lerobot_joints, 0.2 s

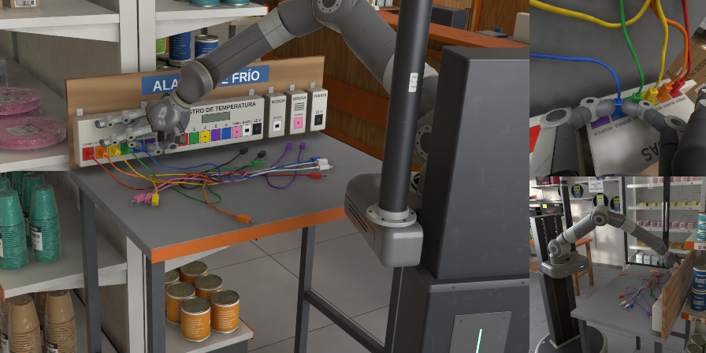R joints -24 52 27 79 -30 18 -55, 641 573 55, 33 52 -78, -37 84 40, 8, tips 0 -16 157, 30 125 156, 0 15 159, -30 129 153. Torso joints 728. Camera -1175 637 687, 91 -20 -36, -20 -98 4
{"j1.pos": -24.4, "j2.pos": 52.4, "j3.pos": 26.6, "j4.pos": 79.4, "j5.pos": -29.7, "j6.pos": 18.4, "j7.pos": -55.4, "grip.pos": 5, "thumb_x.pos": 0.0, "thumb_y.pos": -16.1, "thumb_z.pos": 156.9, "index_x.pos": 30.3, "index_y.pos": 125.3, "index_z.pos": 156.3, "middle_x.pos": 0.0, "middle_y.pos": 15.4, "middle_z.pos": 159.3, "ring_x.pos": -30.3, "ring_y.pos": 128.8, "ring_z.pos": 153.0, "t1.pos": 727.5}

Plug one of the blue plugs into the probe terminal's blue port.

{"j1.pos": -24.5, "j2.pos": 53.6, "j3.pos": 26.8, "j4.pos": 76.9, "j5.pos": -30.0, "j6.pos": 19.8, "j7.pos": -56.2, "grip.pos": 0, "thumb_x.pos": 0.0, "thumb_y.pos": -5.1, "thumb_z.pos": 150.9, "index_x.pos": 30.3, "index_y.pos": 125.3, "index_z.pos": 156.3, "middle_x.pos": 0.0, "middle_y.pos": -4.6, "middle_z.pos": 149.3, "ring_x.pos": -30.3, "ring_y.pos": 130.1, "ring_z.pos": 151.7, "t1.pos": 727.5}
